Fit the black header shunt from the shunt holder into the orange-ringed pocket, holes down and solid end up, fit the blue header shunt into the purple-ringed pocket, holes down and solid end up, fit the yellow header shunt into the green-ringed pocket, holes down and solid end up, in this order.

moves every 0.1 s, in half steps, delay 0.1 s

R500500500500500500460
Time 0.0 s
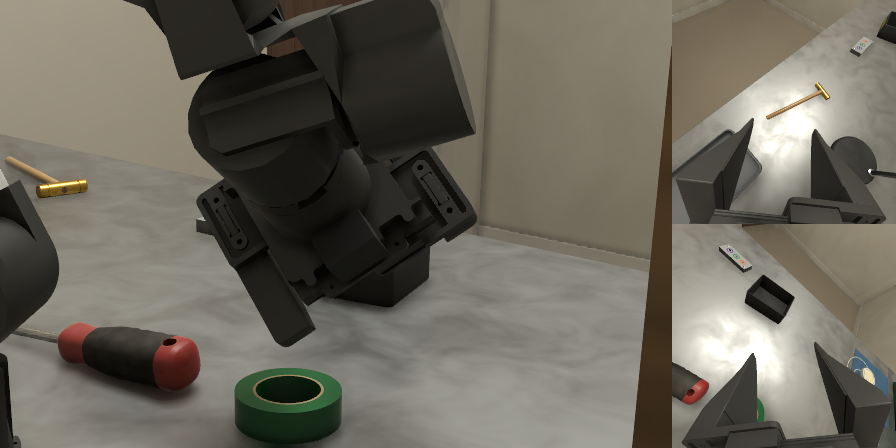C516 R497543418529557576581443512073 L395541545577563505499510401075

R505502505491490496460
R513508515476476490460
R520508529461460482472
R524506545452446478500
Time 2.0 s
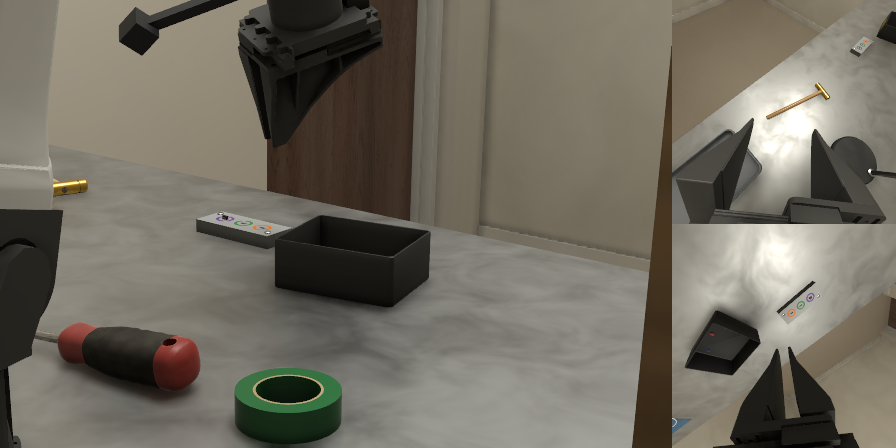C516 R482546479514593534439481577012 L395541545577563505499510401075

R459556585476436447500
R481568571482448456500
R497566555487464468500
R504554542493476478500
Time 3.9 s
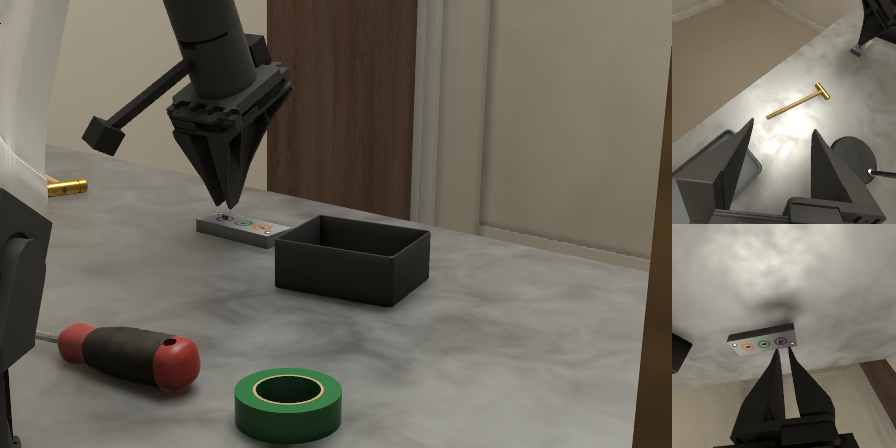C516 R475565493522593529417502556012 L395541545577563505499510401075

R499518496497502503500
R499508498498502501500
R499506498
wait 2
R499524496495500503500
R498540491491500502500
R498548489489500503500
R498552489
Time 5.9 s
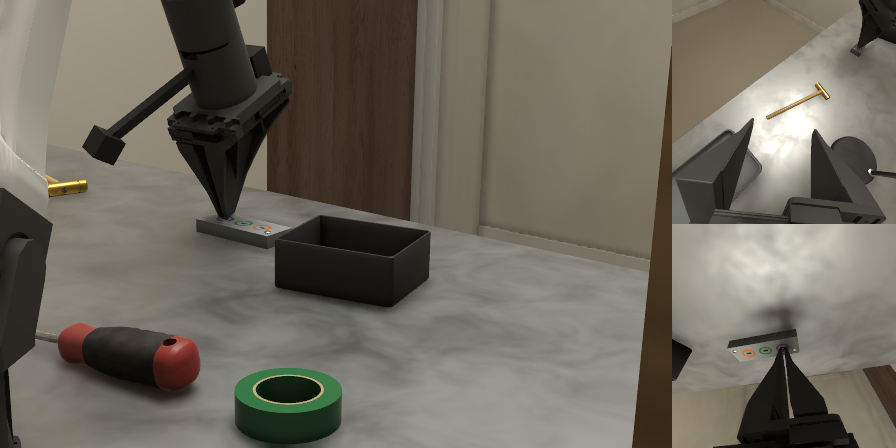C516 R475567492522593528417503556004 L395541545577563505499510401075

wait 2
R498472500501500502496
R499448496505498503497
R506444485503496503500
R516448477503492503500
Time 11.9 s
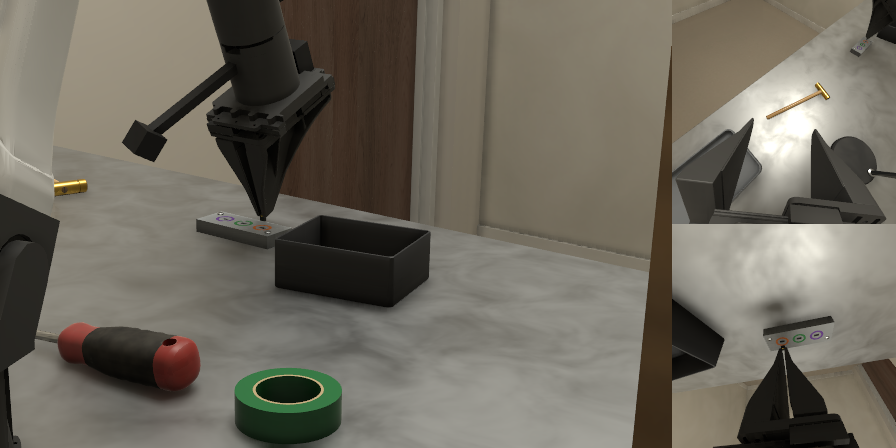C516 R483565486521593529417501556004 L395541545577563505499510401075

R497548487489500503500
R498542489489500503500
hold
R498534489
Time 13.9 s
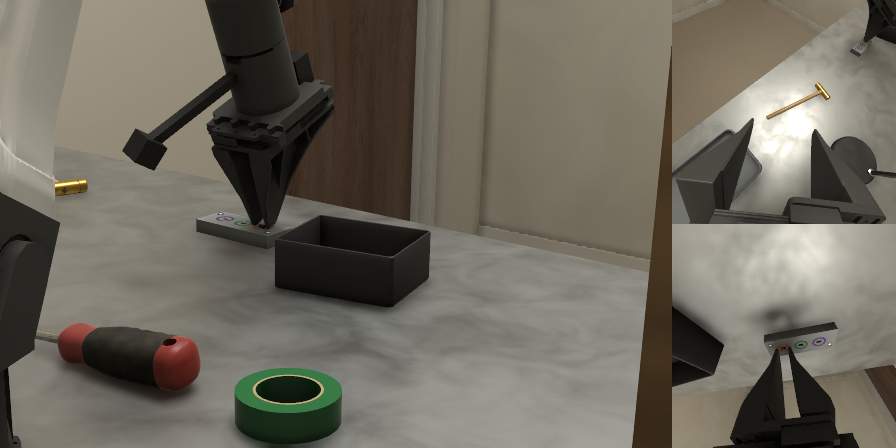C516 R483567485520594527417501556013 L395541545577563505499510401075

R517402481493474511500
R530406470486468517500
R543432441474462521500
R551470409463458524500
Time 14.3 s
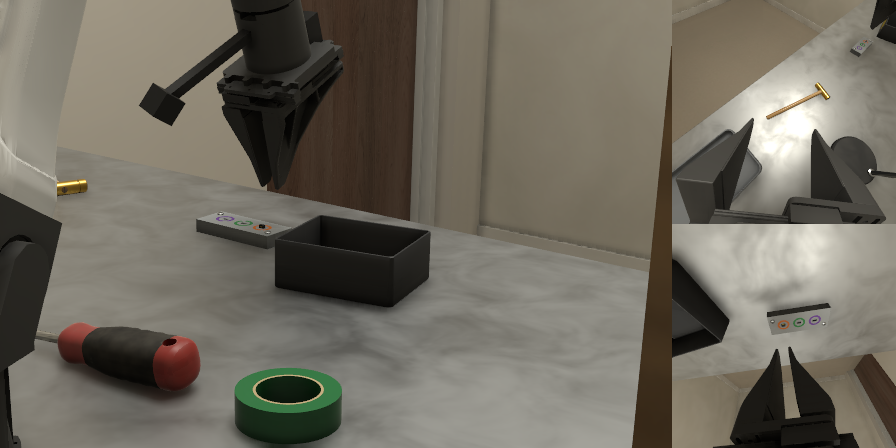C516 R488554486515595529412499548013 L395541545577563505499510401075

R546504396455458524500
R537526398456460522500
R526528418463466518500
R519516447
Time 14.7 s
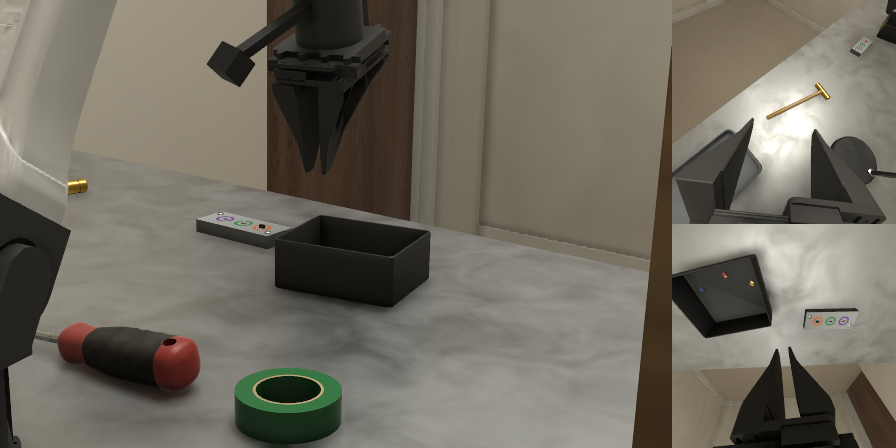C516 R496554474505599514406500535013 L395541545577563505499510401075

R514506477488484507500
R509504498497492503500
R503504505501498502500
R499506504
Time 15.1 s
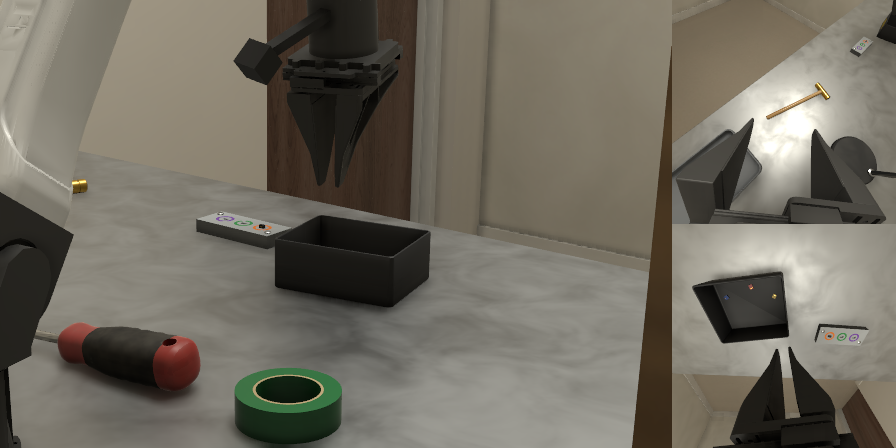C516 R497554471503599510405500530013 L395541545577563505499510401075

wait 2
R505496497506476501500
R509488490510452502500
R513488479510426502500
R516488469510408502500
R520484462510396502500
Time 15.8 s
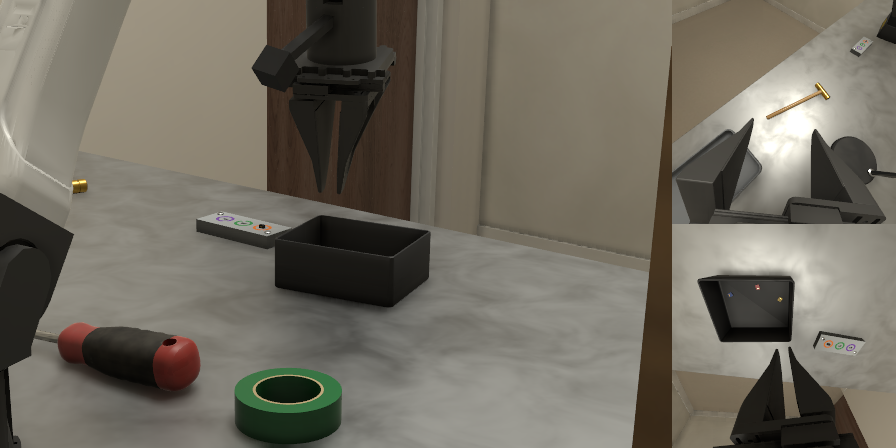C516 R498555467498599510400497505013 L395541545577563505499510401075

R520482462510388502500
R519486457507382504500
R516490452503380505500
R513492448503378505500
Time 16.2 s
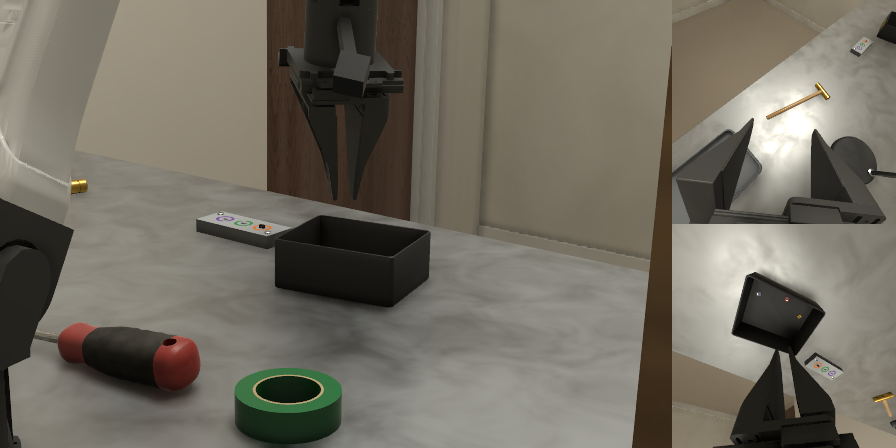C516 R501555463493599509407497464013 L395541545577563505499510401075

R513492448501378504500
R516490450503380503500
R523488458503382503500
R525488465506392501500
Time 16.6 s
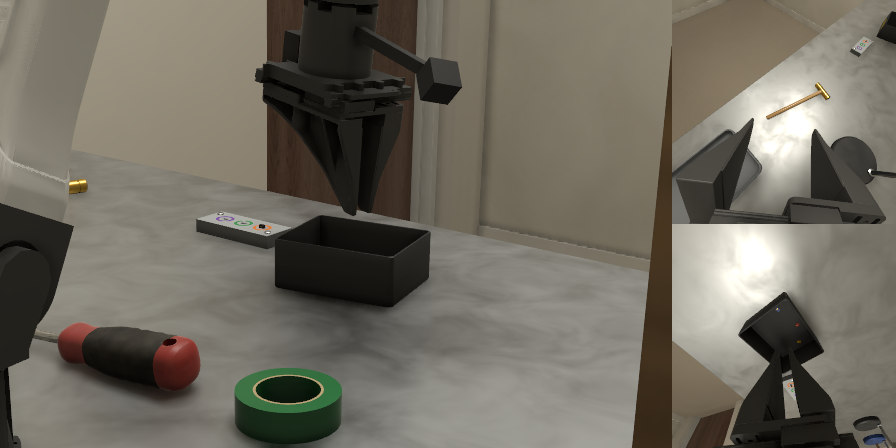C516 R503556456488599503435495424013 L395541545577563505499510401075

R526488471504406499500
R520488478504422499500
R514486485505438497500
R509486490503460497500
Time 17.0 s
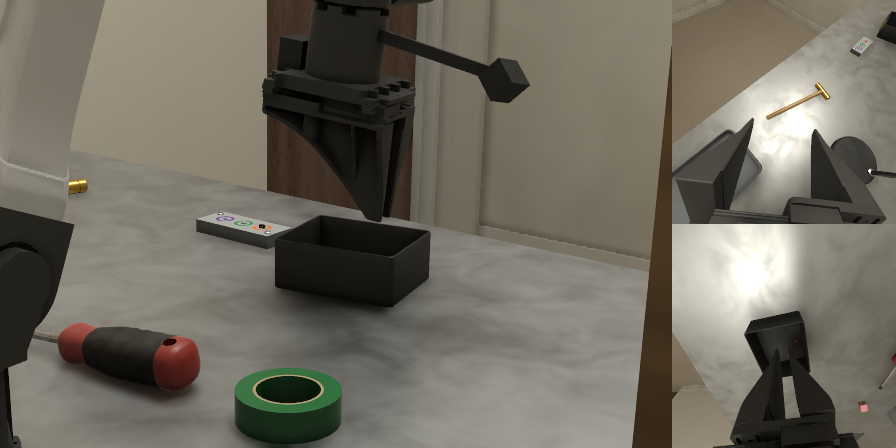C516 R506556453487599501466496406013 L395541545577563505499510401075

R504486491501480496500
R503492495500492498500
R503498497
R502500499
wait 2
R511510498503498495500
R516522500509498490500
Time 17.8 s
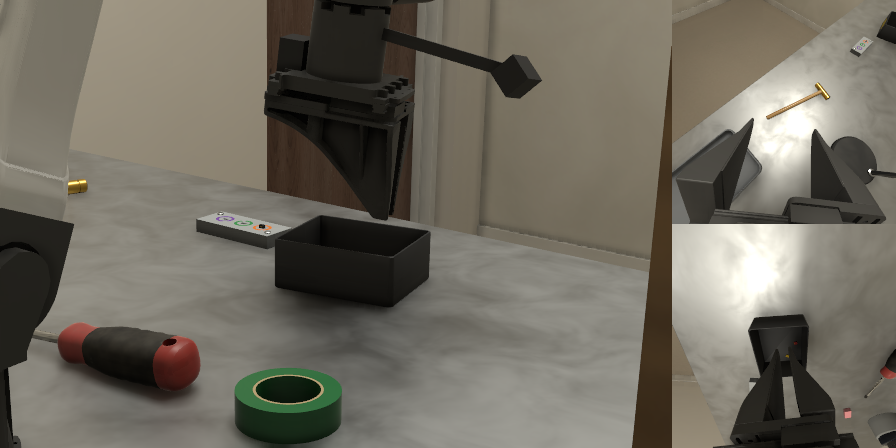C516 R507556454487599501474497403013 L395541545577563505499510401075

R519538496511498488500
R522548495512498486500
R529536501514498485500
R533520510516498483500
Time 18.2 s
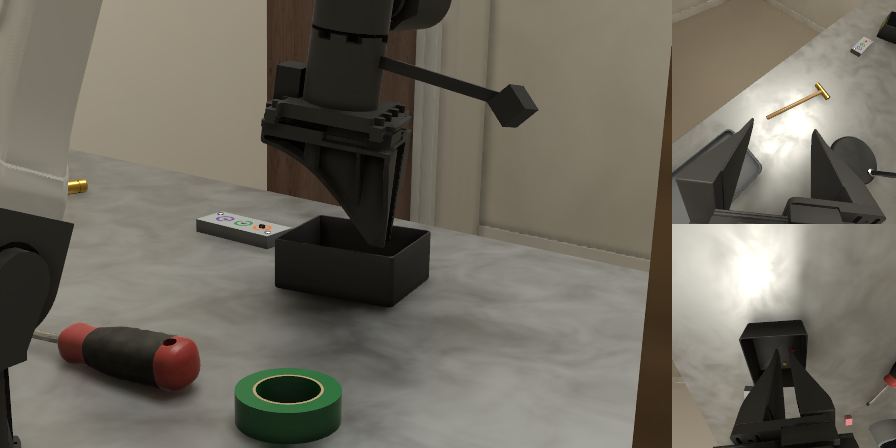C516 R506563452487599501474497403013 L395541545577563505499510401075

R531508509514498485500
R523500506511498488500
R515492497506500491500
R508488494501500494500
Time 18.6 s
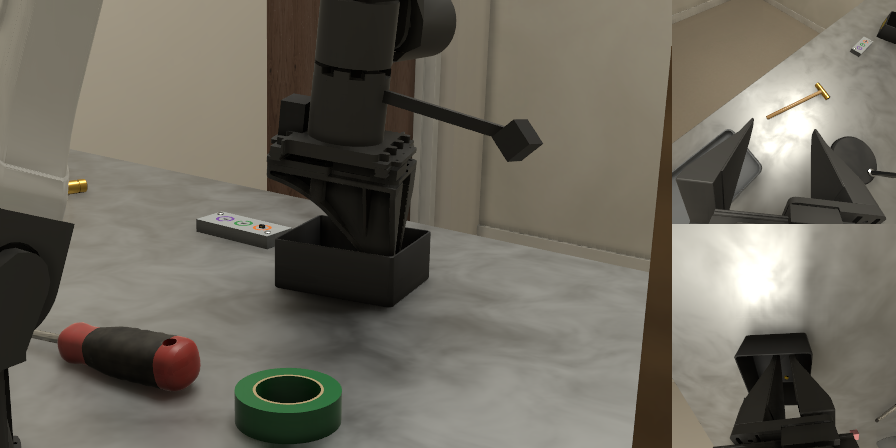C516 R508567452490599504474501403013 L395541545577563505499510401075

R502492492500500498500
R499494494498500500500
R498496493
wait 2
R494498490496500501500
R489500485495500503500
R489500485495500505500
hold
R494500490498500501500
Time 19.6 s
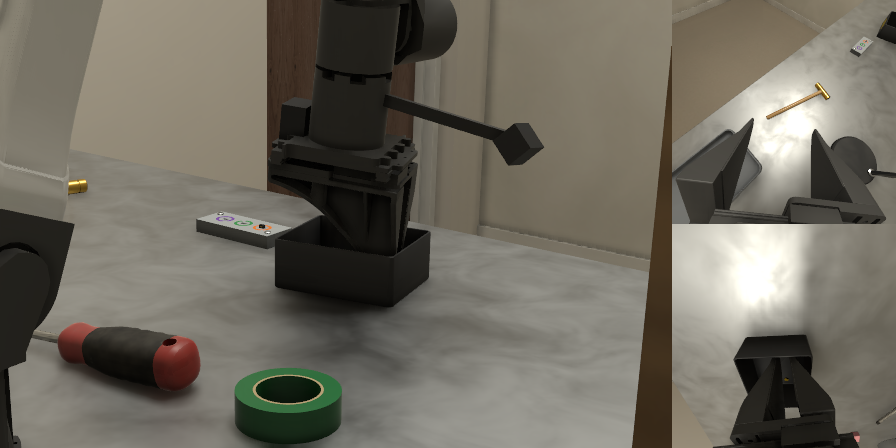C516 R507567452489599503474500403013 L395541545577563505499510401075

R497500495
R499500498500500500500
hold
R499500498
hold
R499502498
R497514495495500503500
R496526493492500506500
R494532492
R494536490490500508500
R494534490
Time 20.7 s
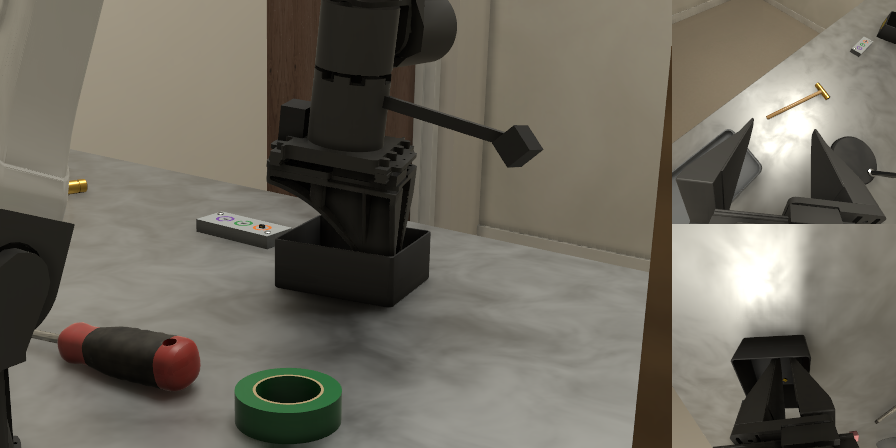C516 R507569451488599502474499403013 L395541545577563505499510401075

R494530492492500506500
hold
R495522495
R497514495497500503500
R499506498500500502500
R500504498
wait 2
R500502500500500500497
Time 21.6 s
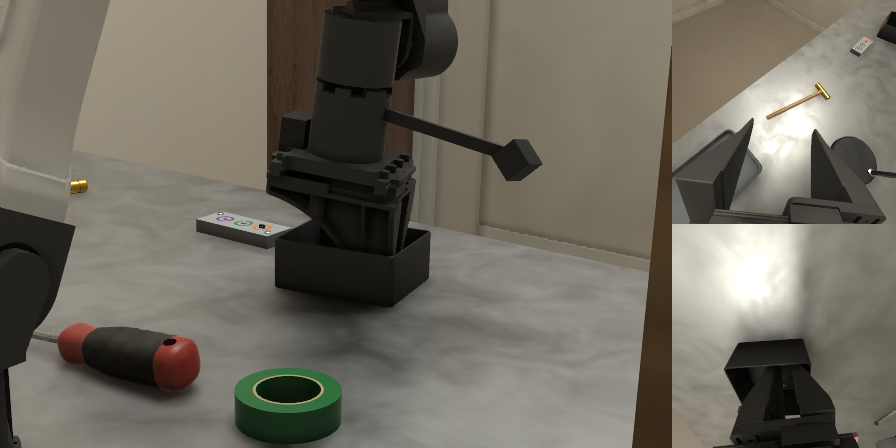C516 R507570451487599501474497403013 L395541545577563505499510401075

R500500500
R500500500500500500497
hold
hold
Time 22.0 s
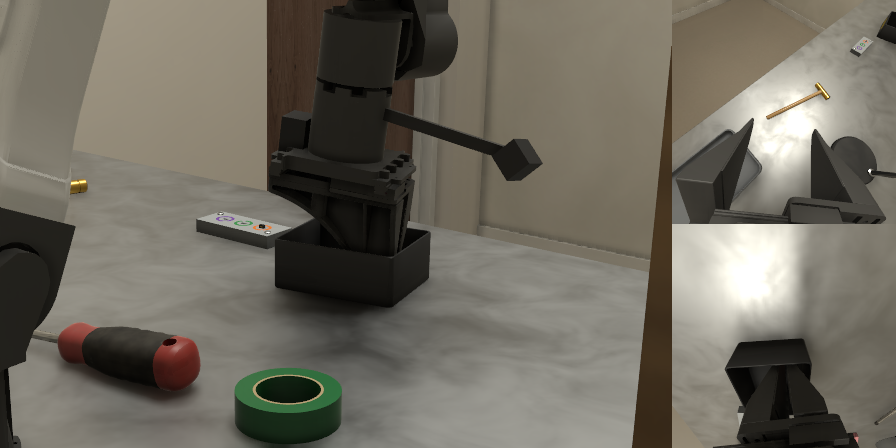C516 R507570451487599501474497403004 L395541545577563505499510401075

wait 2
R500454508502500499500
R498410516503496495500
R491372529504490493500
R479352542502482490500
R453392559496478491500
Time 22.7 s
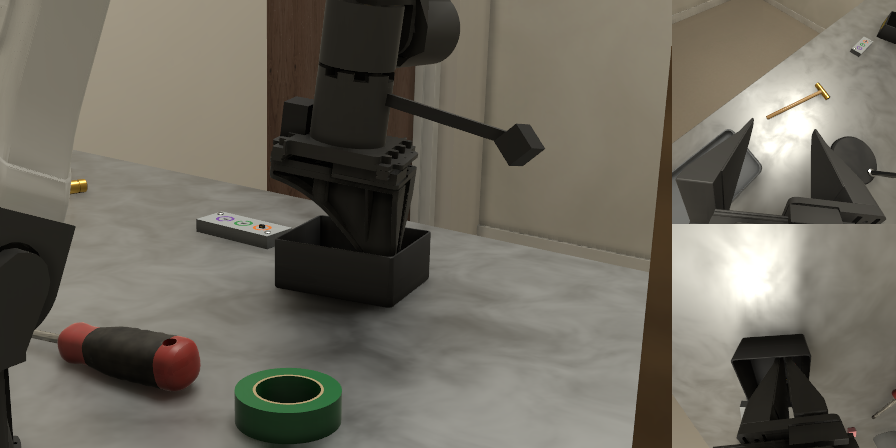C516 R508563454488599502475499403004 L395541545577563505499510401075

R425452570490476491500
R404500575483474494500
R394524581483472494500
R398528590485470492500
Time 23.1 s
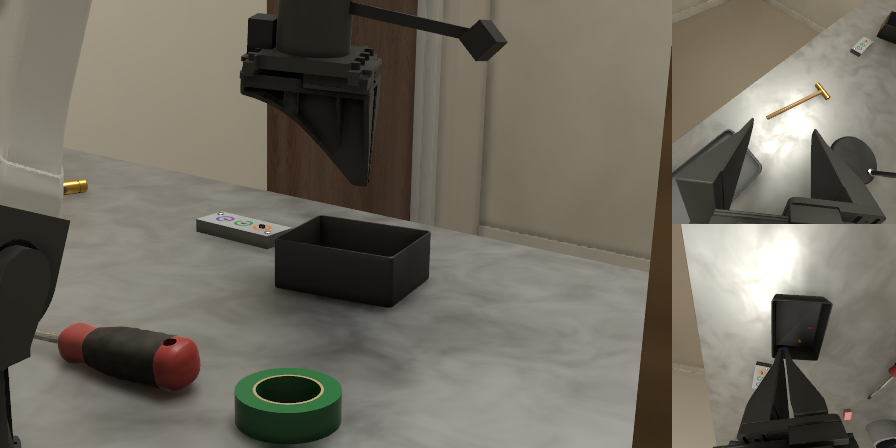C516 R498552466492600501490500401004 L395541545577563505499510401075

R405520596490470489500
R413518604497468487500
R421528606503468488500
R436556587502470490500
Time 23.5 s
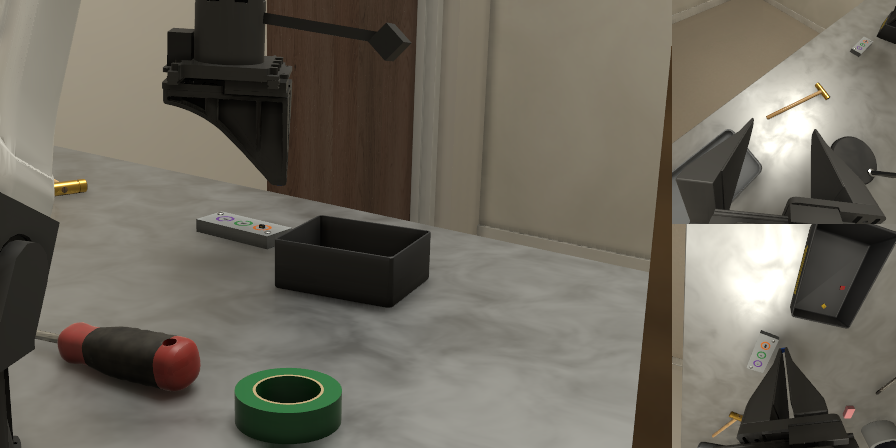C516 R483555481496600498507498400004 L395541545577563505499510401075

R454580563501476494500
R474582541499482496500
R485570527499488498500
R494552509494492499500
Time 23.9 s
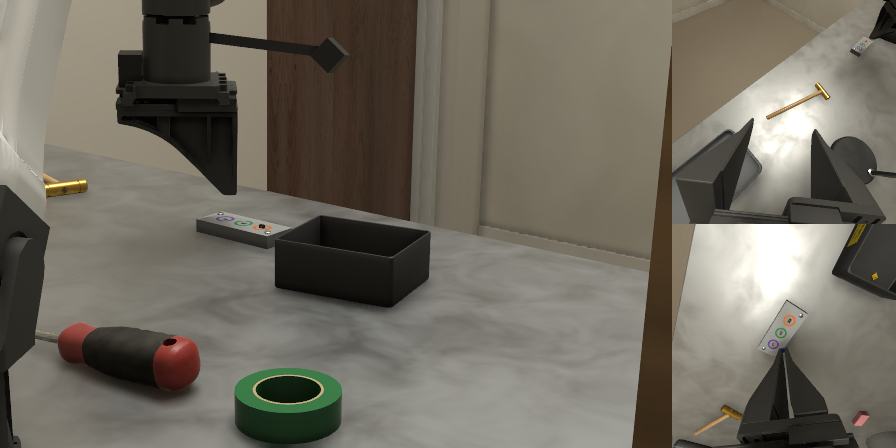C516 R474563489497600498518499402004 L395541545577563505499510401075

R497536497
R497518495494498499500
R499506496496498499500
hold
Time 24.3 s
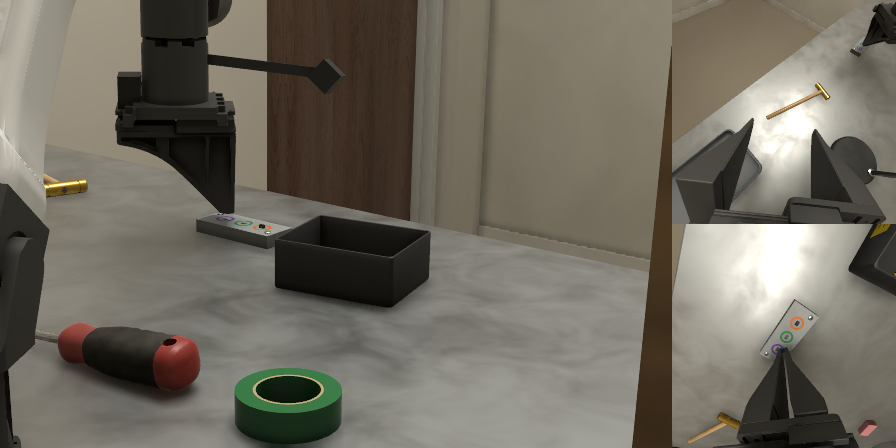C516 R474565490497600498519498402004 L395541545577563505499510401075

R499504496
hold
hold
R494504492497500503500
R488504489496500507500
R486504488
hold
R491502494497500503500
R497502497500500502500
R499500498
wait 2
R499518496496500501500
R500532492491500502500
R498540491489500502500
R498542489
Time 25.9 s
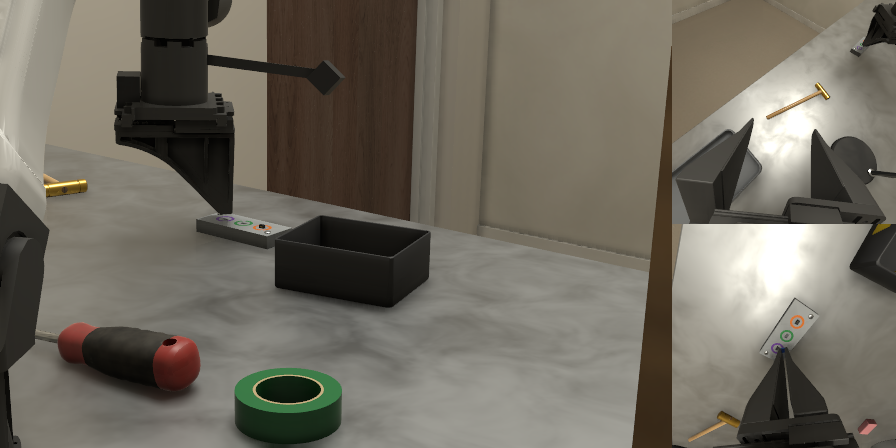C516 R474565490496600498518499402004 L395541545577563505499510401075

hold
hold
R499516496496500501496
R499506498498500501500
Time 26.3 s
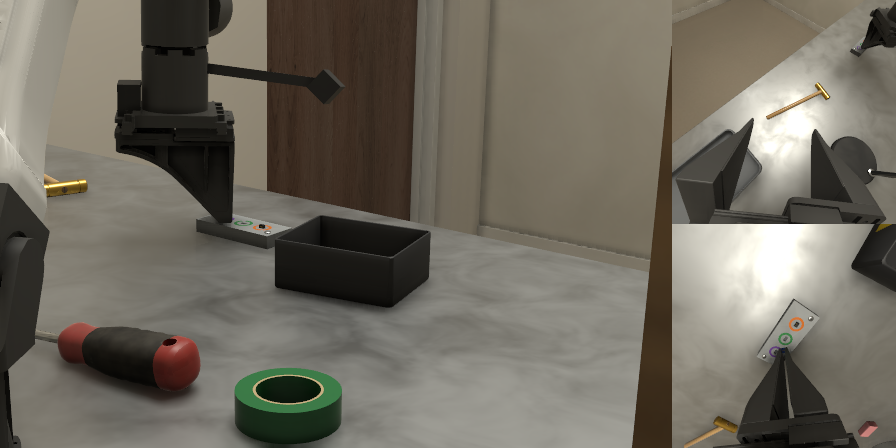C516 R473567490496600496518497402004 L395541545577563505499510401075

R498504500
hold
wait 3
R500492502502500500510
R501482502504500499509
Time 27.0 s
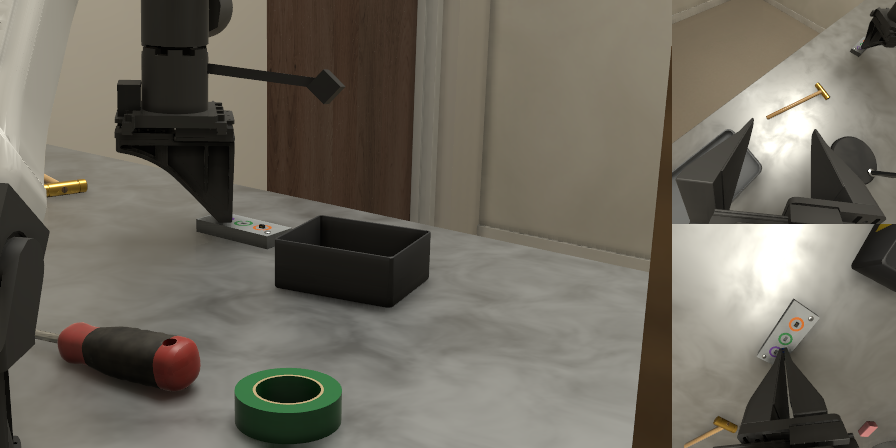C516 R473567490496600496518497402014 L395541545577563505499510401075

R501480502
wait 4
R496472499498522500500
R491466494492546500500
R491466496490576500500
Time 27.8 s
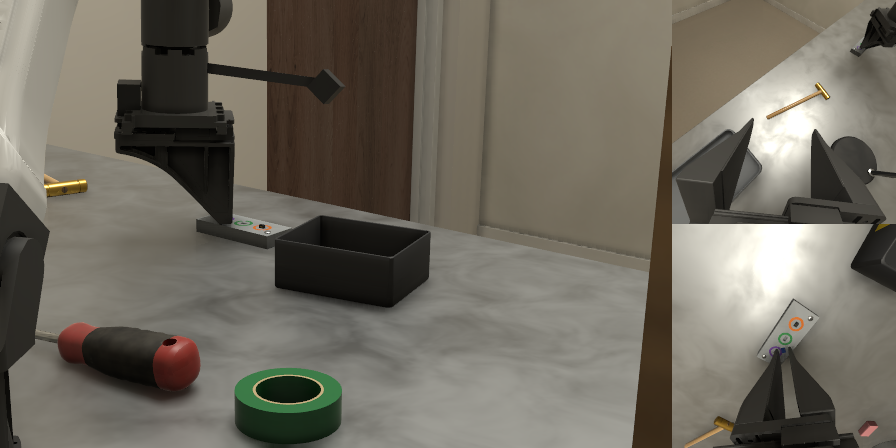C516 R473565490496600496514497401013 L395541545577563505499510401075

R491480494488598499500
R494506482484616500500
R497524470479626501500
R499522471482632500500
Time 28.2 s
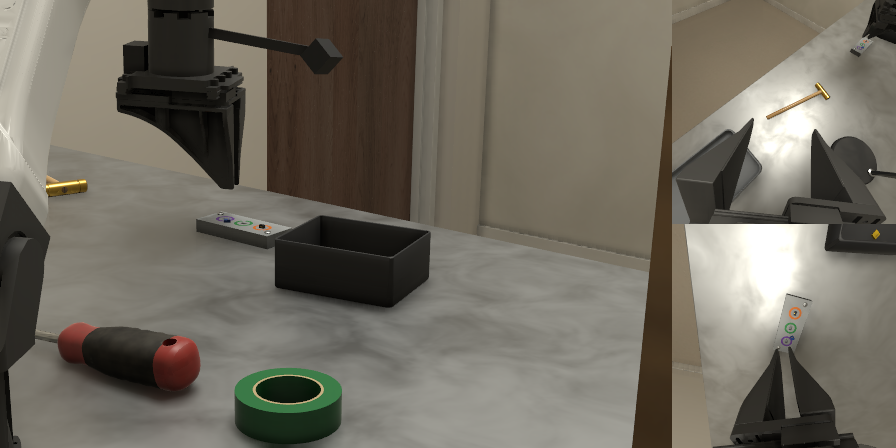C516 R474561492496600498473497404013 L395541545577563505499510401075

R499516477486634499500
R502512490492634498500
R508512500499636496500
R509516498499636496500
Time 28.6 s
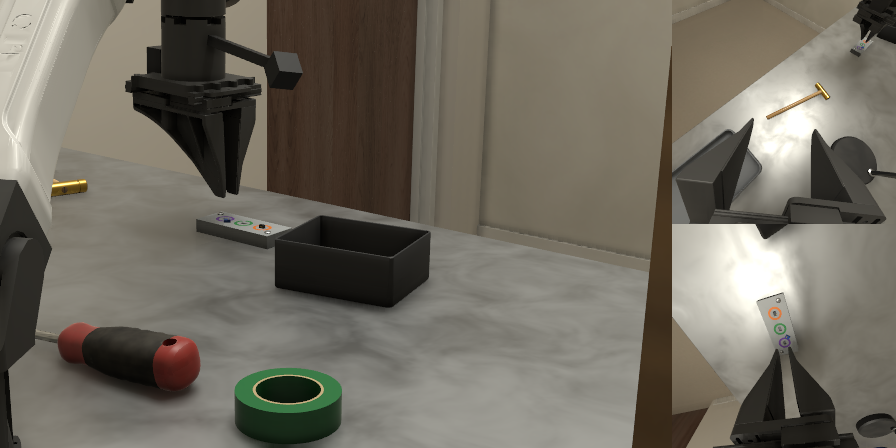C516 R475562492496600499427496432013 L395541545577563505499510401075

R508516492499634496500
R504518484495634497500
R502520482492634498500
R503520486492634498500
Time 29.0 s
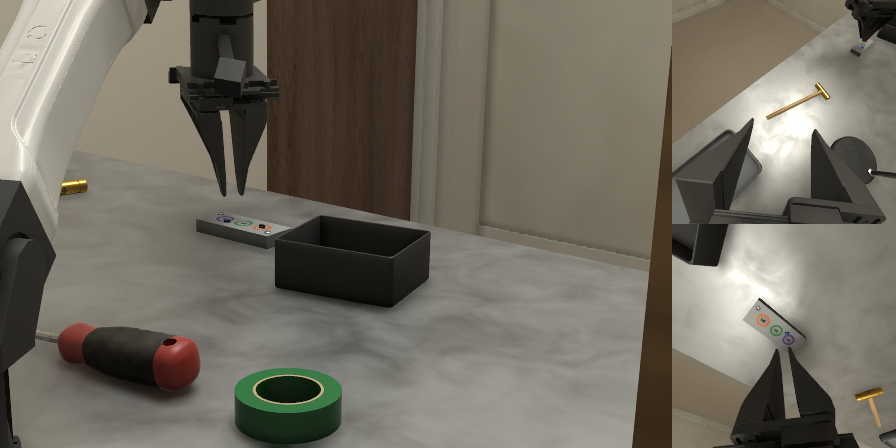C516 R476562492497600502402498481013 L395541545577563505499510401075

R502514490492634498500
R503500488492634498500
R503486488494634499500
R507484498498632500500
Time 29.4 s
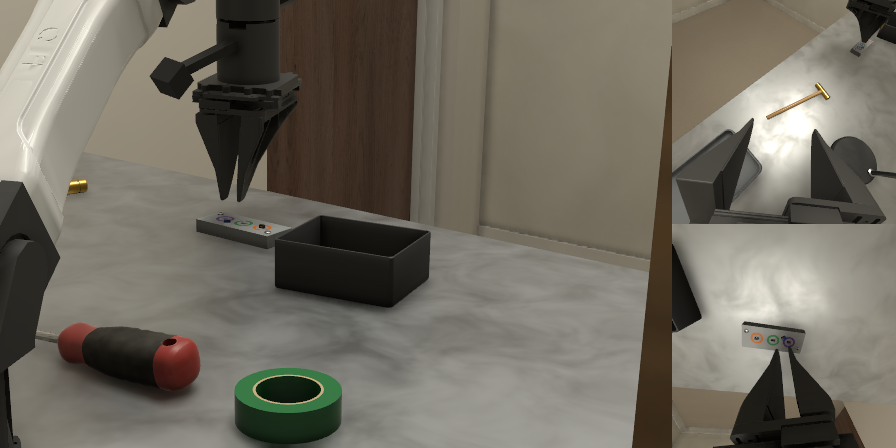C516 R476562491498600502407497536013 L395541545577563505499510401075

R509488506500632498500
R508490508502632499500
R509484513505630495500
R509478521510618492500
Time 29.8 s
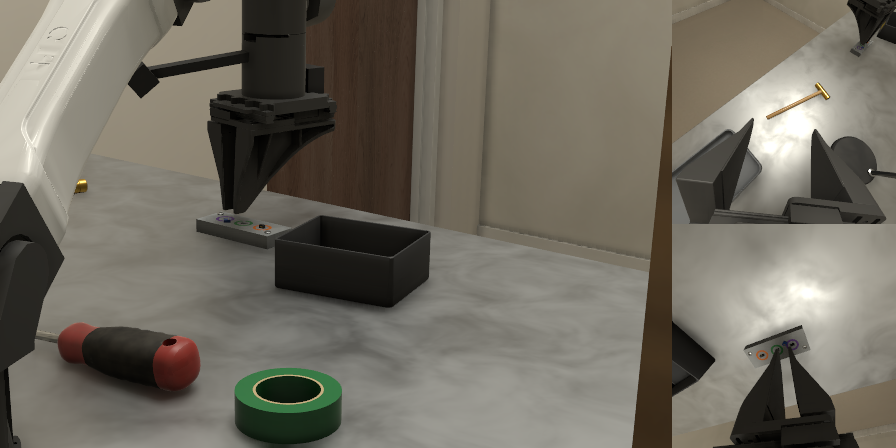C516 R476565489497600498439500579013 L395541545577563505499510401075

R512478526512602493500
R512480528513584491500
R509484521508566494500
R508486510505542495500
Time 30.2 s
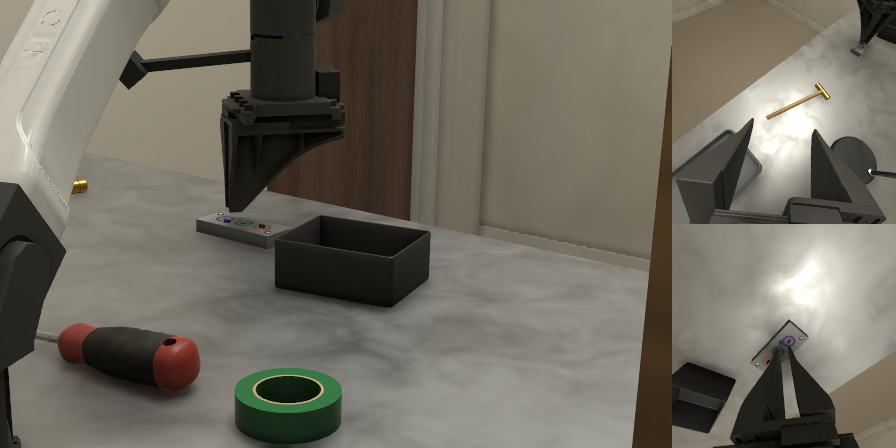C516 R476564490498600499475500597013 L395541545577563505499510401075

R508484502503522497500
R505488497501508496500
R503490497500502498500
R503492497500500498500
hold
R503492497
hold
R503492495
R503496486495500497500
R506498477489500495500
R506498475
